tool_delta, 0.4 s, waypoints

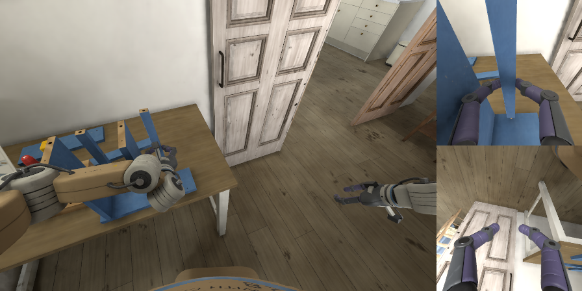R 445 588 293, -18 86 48, -87 9 -49, 34, tips 0 -26 146, 0 25 146. L -208 470 400, -36 34 87, 93 1 38, 18, tips 0 16 145, 0 -18 145. Base. Camera 674, 0 75 66, 100 0 0

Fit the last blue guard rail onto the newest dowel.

R500500500500500500501t500499500i500500501 L497500501500499500485t500467480i500550463 B500500500
